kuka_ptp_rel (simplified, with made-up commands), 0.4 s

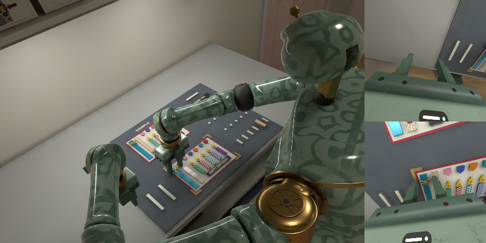R joints 69 3 -68 79 100 -127 127, 491 19 24, 0 0 -100, -27 -96 0, 35. L joints 96 53 -90 104 121 -106 69, 494 270 109, 0 0 -100, -26 -96 0, 60. Torso joints 284. Base. Camera 35 591 893, 43 -60 -67, -85 -51 -8

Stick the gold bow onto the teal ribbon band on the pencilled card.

R: PTP_REL {A1 0.83, A2 0.08, A3 -0.18, A4 0.50, A5 1.37, A6 -0.70, A7 1.05}
